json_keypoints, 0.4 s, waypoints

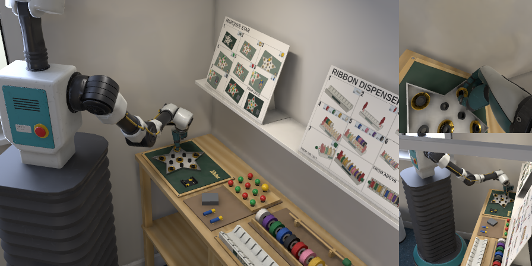R 609 -262 42, 0 -1 -100, 91 42 0, 11, tips 15 28 124, 15 65 125, 7 44 68, -10 41 60, -22 41 54. Base. Camera -1188 -743 1160, 85 18 -49, 21 -98 1
{"arm": {"points": [609.4, -260.7, 161.7, 595.2, -268.2, 41.7, 623.3, -255.3, 41.6], "thumb": [15.1, 28.5, 123.9], "index": [15.2, 64.9, 124.7], "middle": [6.8, 43.9, 67.6], "ring": [-10.2, 41.4, 60.3], "little": [-21.8, 40.7, 54.4]}, "base": [0.0, 0.0, 0.000]}

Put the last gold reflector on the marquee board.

{"arm": {"points": [609.1, -261.5, 156.6, 595.9, -268.6, 36.7, 622.1, -256.6, 36.6], "thumb": [15.2, 29.9, 123.6], "index": [15.3, 63.5, 124.4], "middle": [6.8, 44.0, 67.9], "ring": [-10.4, 41.3, 59.8], "little": [-21.4, 40.7, 54.4]}, "base": [0.1, -0.1, 0.000]}
